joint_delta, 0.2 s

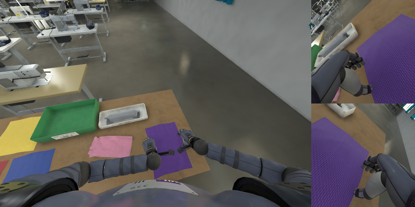R joints 12 51 -67 111 -6 -47 68, 373 -187 48, 3 1 -100, 97 25 3, 59, tips 15 10 125, 21 84 125, 4 84 125, -13 85 122, -27 87 109. L joints 15 19 -82 104 -21 -91 97, 320 22 47, 3 0 -100, -97 -25 -3, 59, tips 15 -10 124, 21 -84 125, 4 -83 125, -13 -84 121, -27 -87 110. Torso joints 881. Base. Head 0 52. Camera 125 -1 785, 61 0 -79, 0 -100 0

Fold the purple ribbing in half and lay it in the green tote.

R498499500496497503501501t500500500i500500500m500500500r500500500 L499499500496499503501499t500500500i500501500m500501500r500500500l500500500 B500500500
